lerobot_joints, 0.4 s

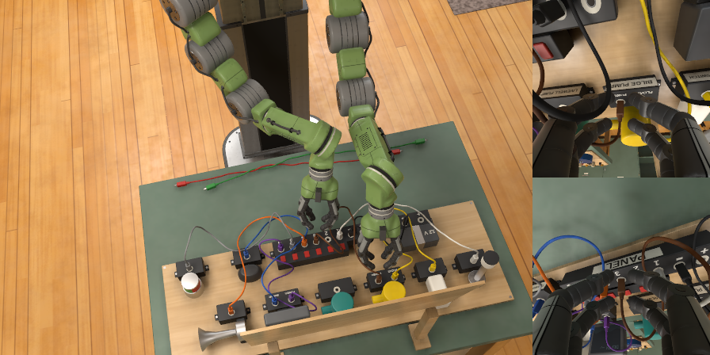R joints -32 15 27 77 115 126 90, 581 16 95, 41 -14 -90, 33 94 0, 15, tips 18 -15 147, 18 15 146, -18 16 147, -18 -16 147. L joints -4 30 16 67 150 104 52, 719 141 95, 44 -8 -89, 18 98 0, 15, tips 18 16 146, 18 -16 147, -18 -19 147, -18 16 147. Torso joints 687. Base. Camera 1217 -135 1496, -49 3 -87, 19 98 -8
{"right_j1.pos": -32.2, "right_j2.pos": 14.8, "right_j3.pos": 26.9, "right_j4.pos": 76.8, "right_j5.pos": 115.1, "right_j6.pos": 126.3, "right_j7.pos": 90.1, "right_grip.pos": 12, "right_thumb_x.pos": 18.4, "right_thumb_y.pos": -15.3, "right_thumb_z.pos": 146.7, "right_index_x.pos": 18.4, "right_index_y.pos": 15.3, "right_index_z.pos": 146.3, "right_middle_x.pos": -18.4, "right_middle_y.pos": 16.0, "right_middle_z.pos": 146.5, "right_ring_x.pos": -18.4, "right_ring_y.pos": -16.0, "right_ring_z.pos": 146.6, "left_j1.pos": -4.1, "left_j2.pos": 30.1, "left_j3.pos": 15.7, "left_j4.pos": 67.0, "left_j5.pos": 150.1, "left_j6.pos": 103.8, "left_j7.pos": 51.5, "left_grip.pos": 12, "left_thumb_x.pos": 18.4, "left_thumb_y.pos": 15.6, "left_thumb_z.pos": 146.3, "left_index_x.pos": 18.4, "left_index_y.pos": -15.7, "left_index_z.pos": 146.6, "left_middle_x.pos": -18.4, "left_middle_y.pos": -18.8, "left_middle_z.pos": 146.7, "left_ring_x.pos": -18.4, "left_ring_y.pos": 16.4, "left_ring_z.pos": 147.0, "t1.pos": 687.1, "forward.pos": 0.0, "left.pos": 0.0, "turn_left.pos": 0.0}

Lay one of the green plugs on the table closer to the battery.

{"right_j1.pos": -31.7, "right_j2.pos": 11.1, "right_j3.pos": 41.7, "right_j4.pos": 72.5, "right_j5.pos": 106.4, "right_j6.pos": 143.1, "right_j7.pos": 55.7, "right_grip.pos": 12, "right_thumb_x.pos": 18.4, "right_thumb_y.pos": -15.6, "right_thumb_z.pos": 146.1, "right_index_x.pos": 18.4, "right_index_y.pos": 15.5, "right_index_z.pos": 146.3, "right_middle_x.pos": -18.4, "right_middle_y.pos": 15.3, "right_middle_z.pos": 146.2, "right_ring_x.pos": -18.4, "right_ring_y.pos": -16.3, "right_ring_z.pos": 147.0, "left_j1.pos": -5.4, "left_j2.pos": 33.1, "left_j3.pos": 24.3, "left_j4.pos": 61.4, "left_j5.pos": 133.2, "left_j6.pos": 125.6, "left_j7.pos": 25.1, "left_grip.pos": 12, "left_thumb_x.pos": 18.4, "left_thumb_y.pos": 15.7, "left_thumb_z.pos": 146.3, "left_index_x.pos": 18.4, "left_index_y.pos": -15.7, "left_index_z.pos": 146.0, "left_middle_x.pos": -18.4, "left_middle_y.pos": -16.6, "left_middle_z.pos": 146.5, "left_ring_x.pos": -18.4, "left_ring_y.pos": 15.5, "left_ring_z.pos": 146.1, "t1.pos": 687.2, "forward.pos": -0.1, "left.pos": 0.0, "turn_left.pos": 0.0}
